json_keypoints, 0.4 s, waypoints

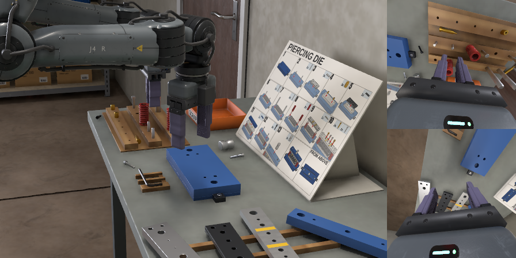R 267 -167 171, 0 1 -100, 83 55 0, 70. L 292 267 109, 0 0 -100, 0 100 0, 24. Base. Camera -58 -1219 605, 28 89 -35, 96 -29 1
{"right": {"points": [268.0, -167.8, 291.2, 229.9, -191.7, 171.1, 305.0, -142.0, 171.2]}, "left": {"points": [291.8, 266.3, 229.4, 291.9, 288.7, 109.4, 291.9, 244.7, 109.3]}, "base": [0.0, 0.0, 0.000]}

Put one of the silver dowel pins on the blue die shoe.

{"right": {"points": [205.7, -287.2, 232.6, 160.7, -295.9, 112.9, 249.0, -278.4, 112.3]}, "left": {"points": [277.4, 213.7, 206.0, 277.9, 235.6, 86.0, 277.9, 191.7, 86.0]}, "base": [-0.1, -0.1, 0.000]}
